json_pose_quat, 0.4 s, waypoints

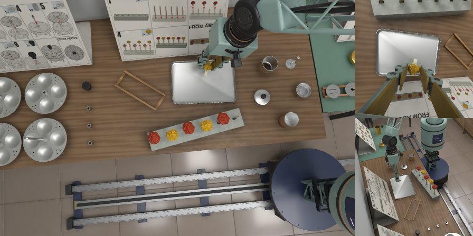R 645 -615 941, 23 0 -97, 97 -12 22, 38. Base. Camera 788 -314 1807, -1 -13 -99, -99 10 0
{"arm": {"position": [0.645, -0.615, 0.941], "rotation": [0.075, 0.743, 0.659, 0.085], "gripper": 0.038}, "base": [0.000, 0.000, 0.000]}

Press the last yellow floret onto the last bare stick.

{"arm": {"position": [0.626, -0.554, 1.002], "rotation": [0.235, 0.747, 0.621, 0.031], "gripper": 0.034}}
